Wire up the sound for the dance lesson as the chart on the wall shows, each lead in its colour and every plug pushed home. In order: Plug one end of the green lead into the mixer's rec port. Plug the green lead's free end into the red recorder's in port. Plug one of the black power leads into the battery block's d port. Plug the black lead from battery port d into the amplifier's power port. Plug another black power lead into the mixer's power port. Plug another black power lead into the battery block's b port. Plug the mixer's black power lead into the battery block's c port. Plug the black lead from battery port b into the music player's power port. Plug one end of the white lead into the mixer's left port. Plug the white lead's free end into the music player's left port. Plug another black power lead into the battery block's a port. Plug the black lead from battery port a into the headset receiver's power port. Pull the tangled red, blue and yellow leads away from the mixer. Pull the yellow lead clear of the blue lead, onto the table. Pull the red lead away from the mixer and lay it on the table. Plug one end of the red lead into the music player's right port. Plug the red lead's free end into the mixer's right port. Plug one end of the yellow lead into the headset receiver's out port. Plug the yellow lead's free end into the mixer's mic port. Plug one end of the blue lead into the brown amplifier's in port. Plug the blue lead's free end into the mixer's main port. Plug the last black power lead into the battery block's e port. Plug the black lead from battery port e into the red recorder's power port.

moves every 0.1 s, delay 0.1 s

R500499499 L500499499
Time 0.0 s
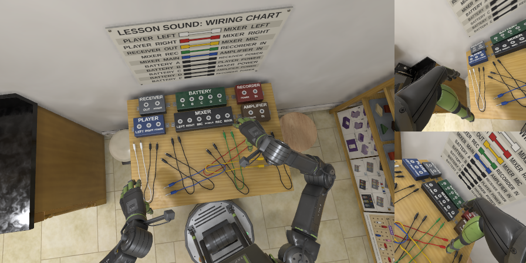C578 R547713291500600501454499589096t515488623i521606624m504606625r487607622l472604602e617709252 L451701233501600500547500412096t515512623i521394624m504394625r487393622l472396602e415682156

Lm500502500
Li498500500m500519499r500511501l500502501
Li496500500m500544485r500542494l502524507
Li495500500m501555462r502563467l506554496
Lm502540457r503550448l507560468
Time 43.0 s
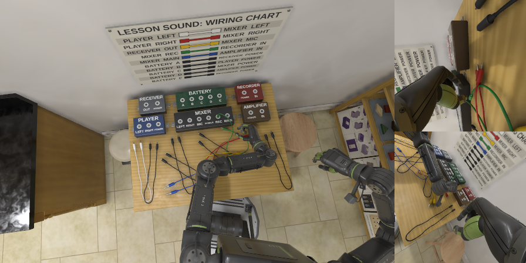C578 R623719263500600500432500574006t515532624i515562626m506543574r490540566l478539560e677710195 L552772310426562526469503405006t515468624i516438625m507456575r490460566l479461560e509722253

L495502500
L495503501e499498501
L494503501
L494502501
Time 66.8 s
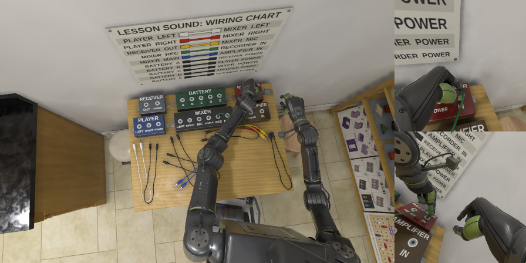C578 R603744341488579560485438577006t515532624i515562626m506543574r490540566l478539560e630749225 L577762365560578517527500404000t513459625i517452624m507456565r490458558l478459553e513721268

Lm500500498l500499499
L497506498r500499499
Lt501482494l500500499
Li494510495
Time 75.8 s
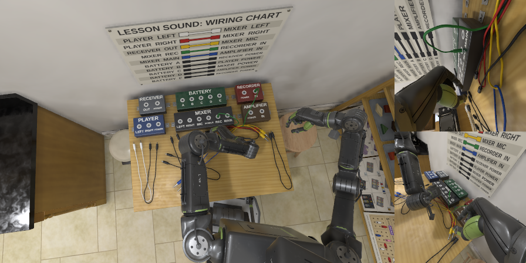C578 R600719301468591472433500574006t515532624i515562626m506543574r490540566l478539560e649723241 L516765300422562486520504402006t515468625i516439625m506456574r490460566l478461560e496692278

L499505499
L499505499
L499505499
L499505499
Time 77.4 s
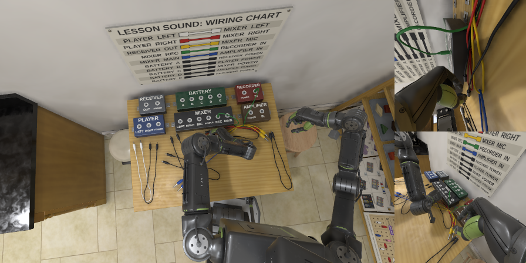C578 R600719301468591472433500574006t515532624i515562626m506543574r490540566l478539560e649723241 L516775300422561487519504402006t515468625i516439625m506456574r490460566l478461560e498699277

L499505499
L500505499
L500504499
L499504499
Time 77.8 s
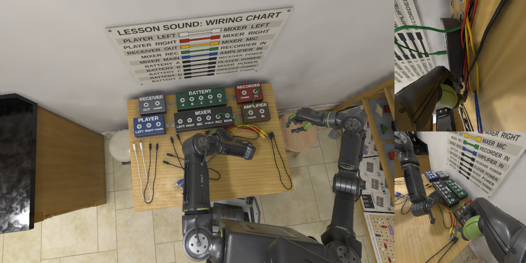C578 R600719301468591472433500574006t515532624i515562626m506543574r490540566l478539560e649723241 L516777300422561487519504402006t515468625i516439625m506456574r490460566l478461560e499701277

L499505499
L500505499
L500504499
L499502499e503499500
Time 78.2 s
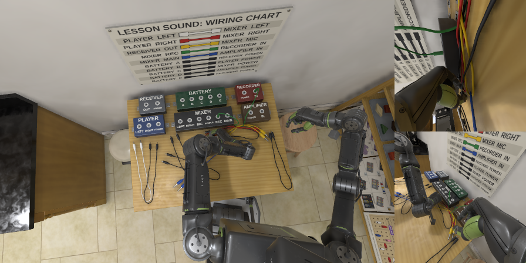C578 R600719301468591472433500574006t515532624i515562626m506543574r490540566l478539560e649723241 L516780300422561487519504402006t515468625i516439625m506456574r490460566l478461560e499702276

hold
hold
hold
L499502500
L499504500t501494500i500504500
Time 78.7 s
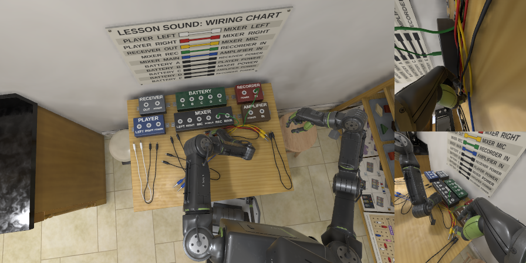C578 R600719301468591472433500574006t515532624i515562626m506543574r490540566l478539560e649723241 L516780300422561487519504402005t514468624i516439625m506456574r490460566l478461560e500702276

hold
Li501504500
Lt502494500i501506500
Lt502494500i501506500
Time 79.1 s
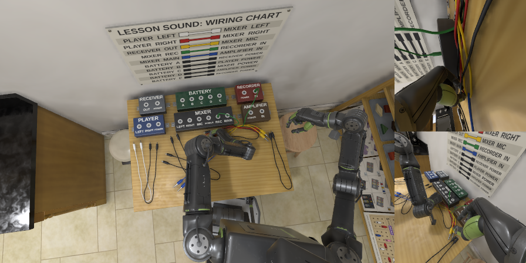C578 R600719300468591472433500574006t515532624i515562626m506543574r490540566l478539560e649723241 L516780301422561487519505402000t514463625i516441626m506456574r490460566l478461560e501702276

Lt501494500i501507500
L498504497t501493499i501508498
Lt501494499i502509498
Lt501494499i502510497
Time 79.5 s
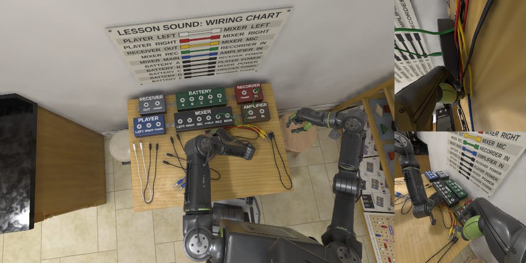C578 R600719301468591472433500574006t515532624i515562626m506543574r490540566l478539560e649723241 L516780301422561488519505402000t514459625i516443627m506456574r490460566l478461560e501702276

hold
Lt501495498i501509498
Lt501491496i502514496m500500498r500500498l500500498
Lt502486494i503519493m500500497r500500497l501500497
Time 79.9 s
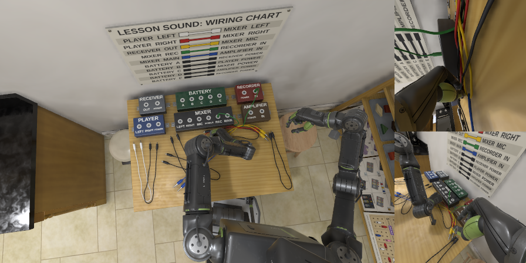C578 R600719301468591472433500574006t515532624i515562626m506543574r490540566l478539560e649723241 L516780301422561488519505402000t514457625i516443627m506456574r490460566l478461560e501702276

Lm500500497r500500497
Lm500500497r500500497l501499497
Lm500500497r500500497
Lm500500497r500500497l500500498
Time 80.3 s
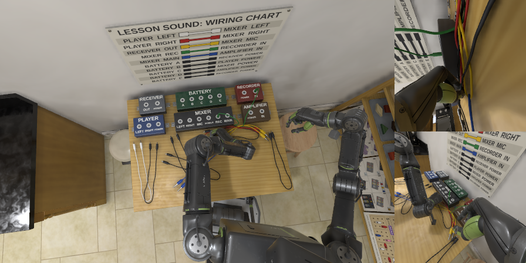C578 R600719301468591472433500574006t515532624i515562626m506543574r490540566l478539560e649723241 L516780301422561488519505402000t514456624i516444627m506456571r490460562l479460557e501702276

Lm500500497r500500497l500500498
Lm500500497l500500498
Lt502486495i503519493m500500497r500499497l500499498
L498502496m500500497l500499498
L498500496
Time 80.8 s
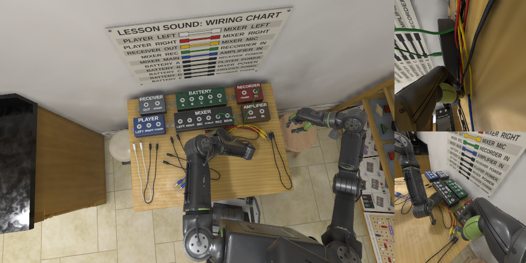C578 R600719301468591472433500574006t515532624i515562626m506543574r490540566l478539560e649723241 L516780301422561488519505402000t514456624i516444627m506456566r490459558l479460553e501702276

L499497497i504520493m500499498r499499499l500499499
L499493498t503485494l500499499
L499489499t502487495i502517494r500499499
L499490499t501486495i498515494r500498499
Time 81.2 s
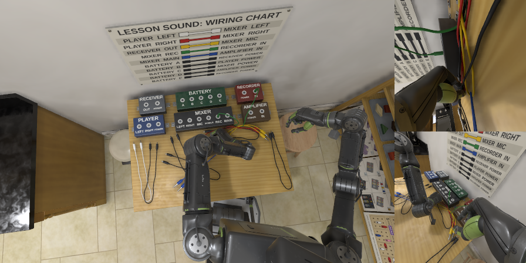C578 R599719301468591472433500574006t515532624i515562626m506543574r490540566l478539560e649723241 L516779301422561487519504402000t516456624i522448626m506455563r490458556l478458551e500701276

L499488500t501491497i497510496
L500489499t502493498i499507497r500499500
L500493499i499508497m500500501r500501501l501501501
L499497499t504491498m500500502r500501502
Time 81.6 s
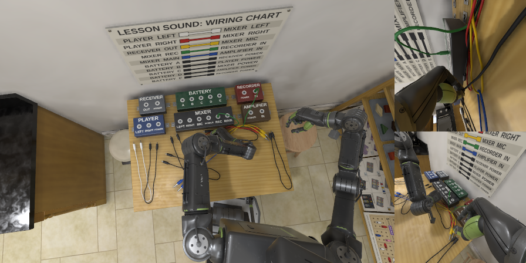C578 R600719301468591472433500574006t515532624i515562626m506543574r490540566l478539560e649723241 L516775300422562487519504402000t511457624i517449625m506455563r490457556l478458551e498698277

hold
Ll500500501
hold
L499497499t504495499i501503499m500501502r500500502l501500501
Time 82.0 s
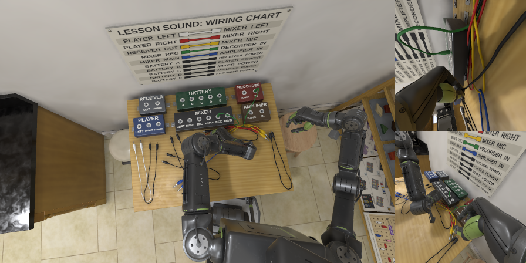C578 R600719301468591472433500574006t515532624i515562626m506543574r490540566l478539560e649723241 L516774300422562487519504402000t511458625i517449625m506455565r490458558l478459552e498698277

L499494499t504504500i500495500m500501506r500500504l500501502
L499488499t504510499i498486501m500501508r500502506l500501504
L499483499t504510499i498488500m500500507r500501503l500501503
L500488499t501508499i498491498r500500502
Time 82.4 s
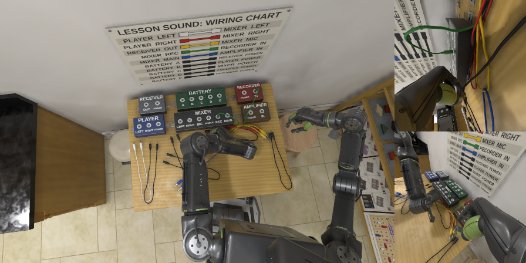C578 R600719301468591472433500574006t515532624i515562626m506543574r490540566l478539560e649723241 L516771300422562487519504402000t515463625i516443627m506457572r490459563l478460556e497697277

L500495499t500503500i500497499r500500502l500500502
Li500499500r500501503
Lr500500502l500500502
Lr500500501
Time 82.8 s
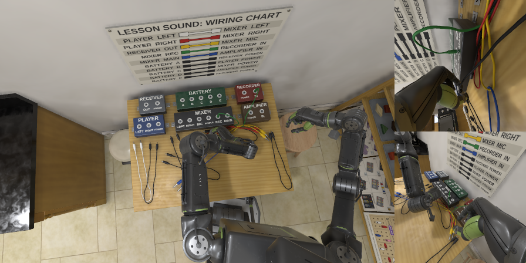C578 R600719301468591472433500574006t515532624i515562626m506543574r490540566l478539560e649723241 L516769300422562487519504402006t515468624i516438625m506456574r490460565l478460558e497695277

hold
hold
Ll501501501
hold
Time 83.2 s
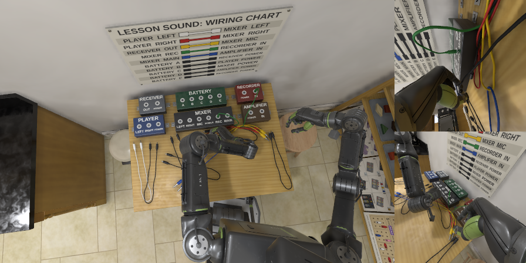C578 R600719301468591472433500574006t515532624i515562626m506543574r490540566l478539560e649723241 L516769300422561487519504402006t515468624i516438625m506456574r490459566l478460559e497695277

hold
hold
hold
L499506500
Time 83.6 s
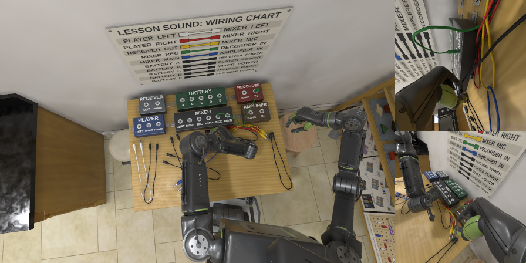C578 R600719301468591472433500574006t515532624i515562626m506543574r490540566l478539560e649723241 L516769300422561487519504402006t515468624i516438625m506456574r490459566l479461560e497695277

L499513499t500502500i500498500e505508499
L499516499e507508499
L500515499t500506500i500495500
L499513499i499495500
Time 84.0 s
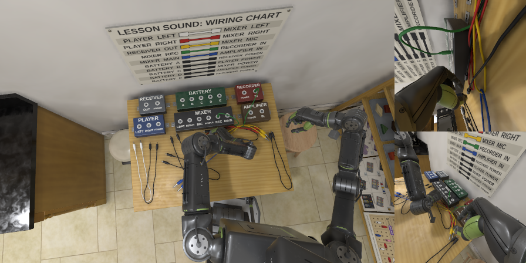C578 R600719301468591472433500574006t515532624i515562626m506543574r490540566l478539560e649723241 L516774301422561487519504402009t515470624i516436625m506456574r490459566l479461560e498697277

L499510499t500503500
L499508499
L500505499
hold
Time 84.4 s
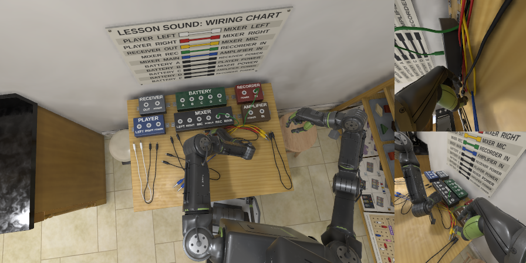C578 R600719301468591472433500574006t515532624i515562626m506543574r490540566l478539560e649723241 L516779301422561487519504402015t515474624i515432625m506456574r490459566l479461560e500701276

hold
hold
L498499500500502500500t500497500i500501500
L497499500500505500500t501493499i501505499m500500498r500500499l500500499
L497501500500506500500t500495500i500504500m500501500r500501500l500499500
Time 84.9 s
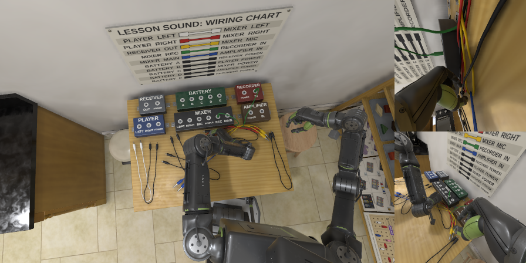C578 R600719301468591472433500574006t515532624i515562626m506543574r490540566l478539560e649723241 L516779301422561489517504401013t515473624i515433625m506456574r490459566l479461559e500701276

L498502500500505500500l500500501
L499501500500503500500i499502501m500500501l500500501
Lt500499500i500502500
Lt501493498i501507498m500500498r500499498l500500498
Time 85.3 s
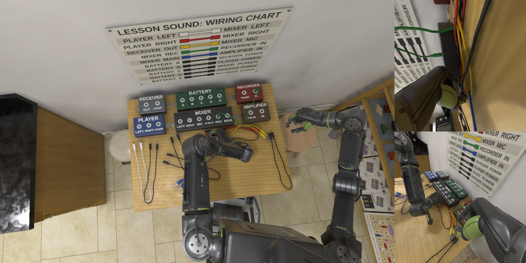C578 R599719301468591472433500574006t515532624i515562626m506543574r490540566l478539560e649723241 L515780301421561494511503401007t515469624i515436626m506457574r490460566l479461560e499701277

Lt501490498i502508498m500500497r500500497l501500497
Lt501489497i502510497m500500497r500500497
Lt500492498m500500497r500500497l501499497
L499499499t499502502i499498502m500500503r500500503l500500502
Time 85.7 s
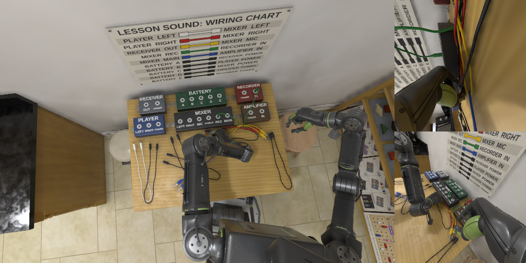C578 R600719301468591472433500574006t515532624i515562626m506543574r490540566l478539560e649723241 L515780301421561494511503401000t516460622i517445623m506457571r490460563l479461557e498701277

Lt499506502
Lt499506502i499500502
Li500504500l500500501
Lt500502500i501505500
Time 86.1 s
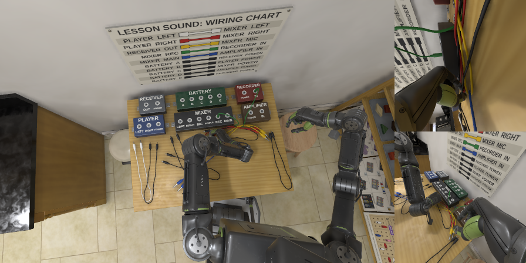C578 R600719301468591472433500574006t515532624i515562626m506543574r490540566l478539560e649723241 L515780301421561494511504401000t515465625i516443626m506457574r490460566l479461559e498701276

Li501506500
Li501505500
Li501506498
Lt500496499
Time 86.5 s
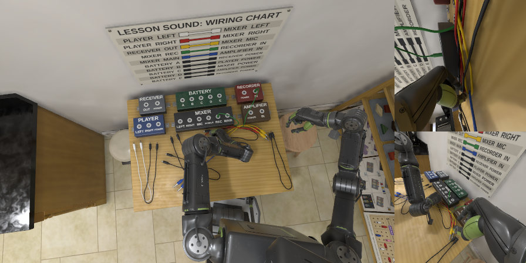C578 R600719301468591472433500574006t515532624i515562626m506543574r490540566l478539560e649723241 L515780301421561494511504401000t515467624i517449625m506457574r490460566l479461559e498701277

Lt501491498i501507498m500500498r500499498l500500498
Lm500500497r500500497
Lt500494498i500505498m500500497l501500497
Lt500493498m500500497r500500497
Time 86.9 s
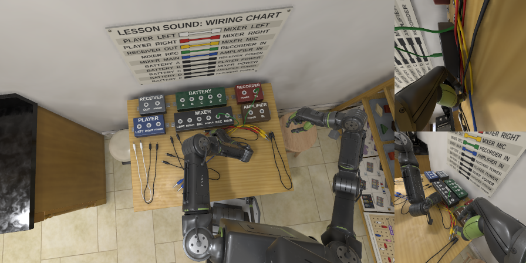C578 R600719301468591472433500574006t515532624i515562626m506543574r490540566l478539560e649723241 L515780301421561494511504401000t515465624i517451625m506457572r490460564l479461558e498701277

Li501506498m500500497r500500497l501499498
Lm500500497r500500497l500500498
Lm500500497r500499497l500500498
Lt500492498i501507498m500500497l500499498
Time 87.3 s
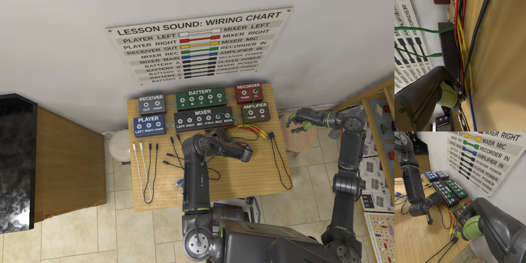C578 R600719301468591472433500574006t515532624i515562626m506543574r490540566l478539560e649723241 L515780301421561494511504401000t515465624i517451625m507456568r491460561l479461555e498701276

Lt500491498m500499498
Lm500499498r499499499l500499499
Lt501491498i502508497r499499498l500499499
hold
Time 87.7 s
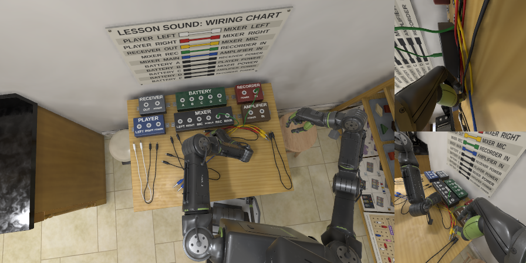C578 R600719301468591472433500574006t515532624i515562626m506543574r490540566l478539560e649723241 L515780301421561494511504401000t515464625i517450625m506456565r490459559l479459553e498701276

Lm500500499r500499499
R499499500 L499498499t500488496i501512495r500499499l500500499
R497497502501500500500 L499496499t500487496i501514495m500500499
R495496504502500500500 L499492500t501488496i502512495m500500499r500499499
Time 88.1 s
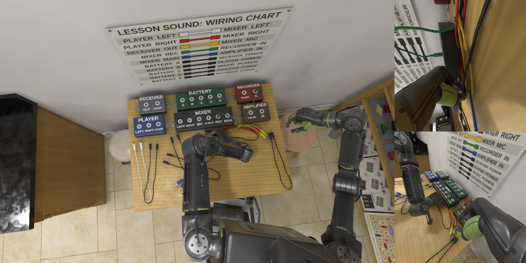C578 R599719301468591472433500574006t515532624i515562626m506543574r490540566l478539560e649723242 L515780301421561494511504401000t515464624i517450625m507455564r490458557l478459552e498700277

R493497505502500499500 L499489500t500493498i501507498
R492499506503501500500 L499487500t500491497i501507497
R492500507503501500500 L499483501500501500500m500500501r500501501
R491501509504501500500 L500477504500502500500l501500501e496483502
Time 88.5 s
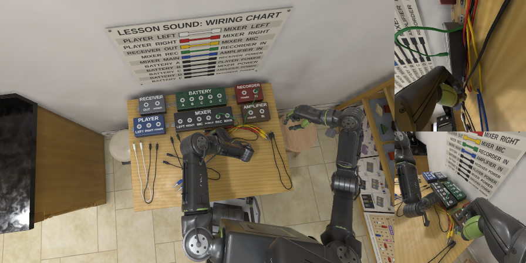C578 R597719304468592475434497575006t515532624i515562626m506543574r490540566l478539560e647722243 L515775302421561494511503401000t515465625i517452624m507455563r490457557l478459552e497698277

R490501510504501500500 L500471507500502501500e496479502
R489502511504501500500 L501465512500503502500m500500501e495475502
R488503512505501500500 L501460518499506502500e495470502
R487503513506502500500 L502457524499508503500e495467500
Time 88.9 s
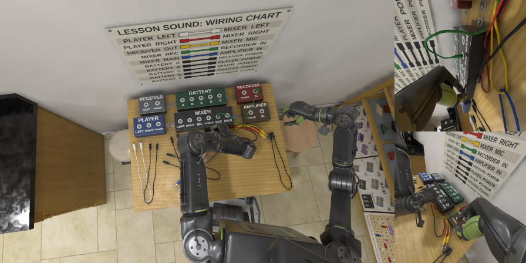C578 R593720309468593481434493575006t515532624i515562626m506543574r490540566l478539560e645722244 L516762306420560497506503400000t515465625i517452624m507455565r490458558l479459552e495689278

R486503514506502500500 L503457531499510504500e498469499
R486505515506501500500 L503460536500511505500t500489497i501508497e499473498
R485505516506501500500 L504463539500512505500t501488497i502509497e499476497
R485506515506502500500 L505468540500513505500t501486496i502511496m500500499r500499499l500500499e500481497
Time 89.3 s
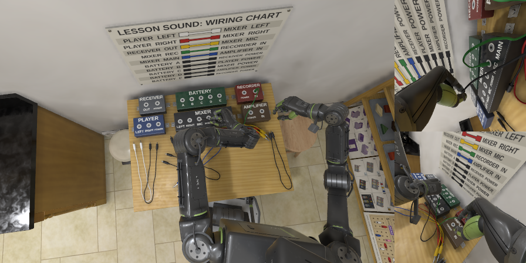C578 R587723317468594489436486575006t515532624i515562626m506543574r490540566l478539560e640723246 L517744321417555509490502400000t515465625i517452624m507455565r490458558l479459552e493675277

R485505515506502500500 L506470542500514505500t501485496i502512495m500500498
R485505515506502500500 L508474541501514505500t501484495i502514494r500499498e497496499
R485506515506501500500 L508479539501513504500t501483494i503516493e498502500
R486506515506501500500 L506483535501512504500
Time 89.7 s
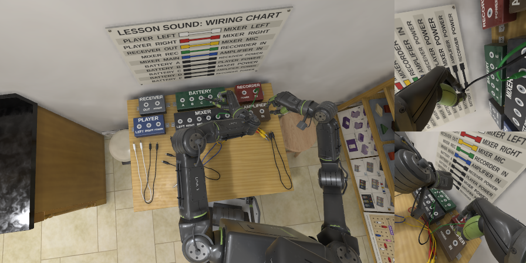C578 R580725324467595498438480576006t515532624i515562626m506543574r490540566l478539560e636724248 L520731340416548526471500404000t515464625i517452625m507455563r490457556l478459551e493669276

R485506515506502500500 L506487527501510503500t501483494
R485506515506502500500e494497504 L503490518501507500500
R486507514506502500500e496495505 L498492508498502494500t501485495i503514494l500499499
R487506515506502500500e492498503 L493493501496498489500t501489497i502510496m500499499
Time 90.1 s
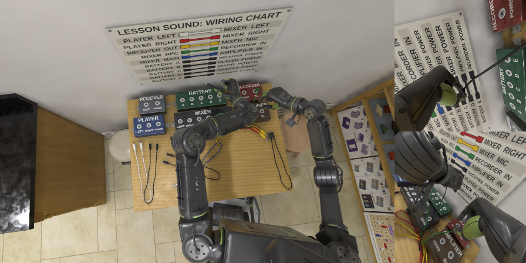C578 R574729332468594507439474575006t515532624i515562626m506543574r490540566l478539560e631724250 L521726351419547536459500409000t515463625i517451625m507455563r490457556l478459551e492669276

R485506514506501500500e487500504 L491497498494496484500t501491498i502508497m500499500r499500500l500500501
R485507515506501500500e486500504 L489500498491495479500m500500501r500501501
R485508515507502500500 L488502499490494474500m500501502
R486508515506502500500 L489504500490493470500t500491497i501511496r500500501
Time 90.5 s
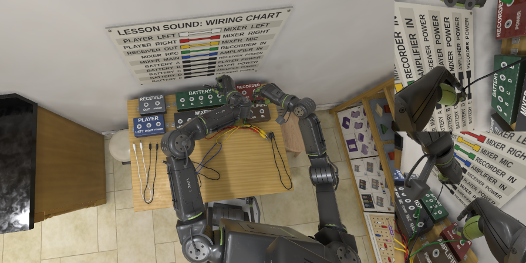C578 R568732340468593516441467573006t515532624i515562626m506543574r490540566l478539560e627723251 L518726351433570525465500406000t516462625i518450625m507455563r490458557l478458552e484667275

R486508514506501500500 L491507499490493469500t500492497i500510496
R486508514506501500500 L493508500490493468500t500491497e473514493
R487509514506502500500 L494510501491493467500t500491498e474516492
R488509514506502500500 L496512502492493467500t501489497i502510497e476521492
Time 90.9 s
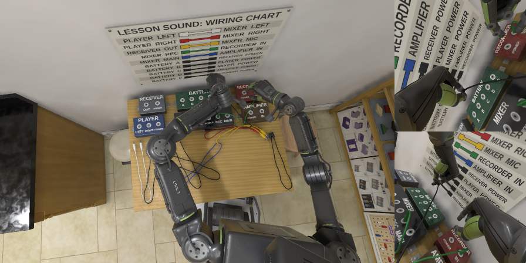C578 R561736347468592524442461571006t515532624i515562626m506543574r490540566l478539560e621724253 L516731351472596507475500403000t515464625i517451625m507456564r490457557l478458552e470672271

R488508512505501500500 L497515503493493468500t501487496i502511496e480525493
R490508511505501500500 L497516505494493468500t501486496i502513495m500499499r500500499l501500499e484528494
R491508510505501500500 L496518506495493468500t501485495i502515494e487530494
R492509508504501500500e491495504 L496521506495493470500t501484494i503516493l500500499
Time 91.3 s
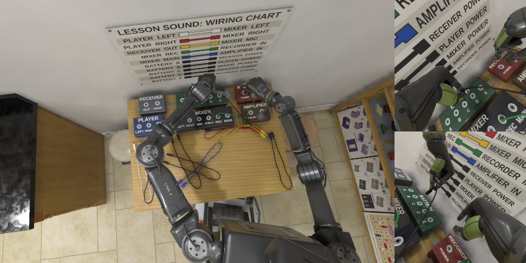C578 R556741354469590531443456569006t515532624i515562626m506543574r490540566l478539560e615722254 L516738353521598497485500401000t515463625i517450625m507455564r490457557l478458552e460681267

R493505507503501501500e493492505 L497519506497494474500t501483494i503517493m500500499
R495507506503501500500e492494504 L497520505498495479500r500499499
R495507504503501500500e492495503 L497518504499496484500t501485495i502516493
R497506503e494494503 L498516503500497489500t501489496i502511495
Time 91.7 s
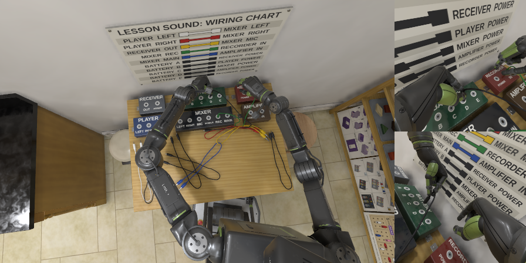C578 R553744358469588536444453568006t515532624i515562626m506543574r490540566l478539560e611721255 L515747356554584496494499400000t515463625i517451625m507455563r490457556l478458551e457695264

R499506501e495495503 L500514500500498494500t500491498i501509497
R499505500501500500500e496496501 L501511499500499497500m500500501r500501501l501500501
Re496498501 L501504498m500501502
Lt501492497r500501502
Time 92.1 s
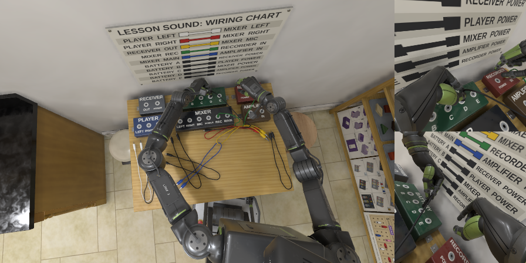C578 R552747359469588537444452567006t515532624i515562626m506543574r490540566l478539560e610719256 L515753357562579497496500400000t515462625i517449625m507455563r490457556l478458551e457702264

hold
Ll500501501
hold
hold
R501498497 L503498498
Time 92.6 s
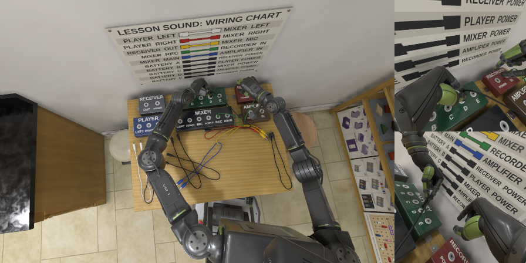C578 R552747359469588537444452567006t515532624i515562626m506543574r490540566l478539560e610720256 L514753357562579498496500400000t515463625i517450625m507456565r490458558l478459552e457702263

L504497498
hold
hold
hold
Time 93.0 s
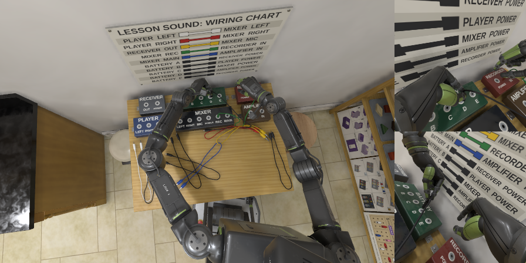C578 R552747359469588537444452567006t515532624i515562626m506543574r490540566l478539560e610720256 L515752357562579498496500400000t515463625i517450625m507456565r490458558l478459553e457702264

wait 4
R501498498
hold
hold
R501498498
hold
hold
R499498492500504500500 L500500500
R495498486500508500500e511511493 L499501501
